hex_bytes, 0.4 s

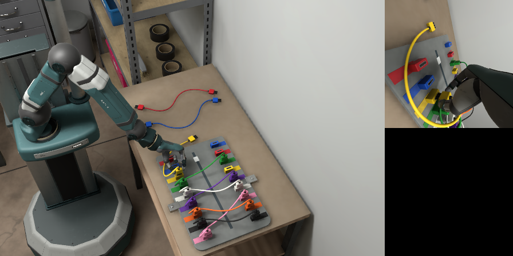R -57 1373 959, 24 83 -51, 92 -2 40, 11, tips 16 29 124, 15 65 125, 6 46 63. Base. Camera 1434, 0 76 65, 100 0 0

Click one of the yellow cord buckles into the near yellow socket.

8128028187F47F180EFFF81388E7B98177787BD800800800800800800
